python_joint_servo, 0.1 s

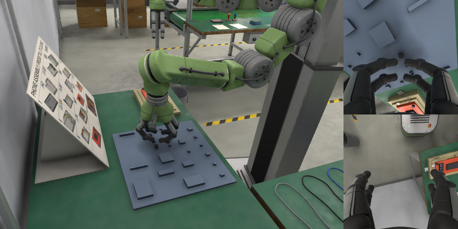R joints 6 -23 97 44 108 162 12, 472 -240 213, 0 0 -100, 0 100 0, 126, tips 18 -74 147, 18 74 147, -18 74 147, -18 -74 147. L joints 16 7 26 71 134 138 -82, 502 289 25, -4 -13 -99, 96 -27 0, 12, tips 18 14 131, 18 -13 131, -18 -14 131, -18 13 130. Torso joints 745. Camera 558 938 537, -12 -83 -54, -99 12 5
right.servo_j([0.111, -0.408, 1.685, 0.774, 1.886, 2.819, 0.204])
right.gripper.move(0.126)
right.move_thumb(0.018, -0.074, 0.147)
right.move_index(0.018, 0.074, 0.147)
right.move_middle(-0.018, 0.074, 0.147)
right.move_ring(-0.018, -0.074, 0.147)
left.servo_j([0.279, 0.116, 0.460, 1.238, 2.345, 2.404, -1.430])
left.gripper.move(0.012)
left.move_thumb(0.018, 0.014, 0.131)
left.move_index(0.018, -0.013, 0.131)
left.move_middle(-0.018, -0.014, 0.131)
left.move_ring(-0.018, 0.013, 0.130)
torso.move(0.745)

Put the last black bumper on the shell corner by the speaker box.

left.servo_j([0.284, 0.118, 0.455, 1.235, 2.349, 2.387, -1.444])
left.gripper.move(0.011)
left.move_index(0.018, -0.013, 0.130)
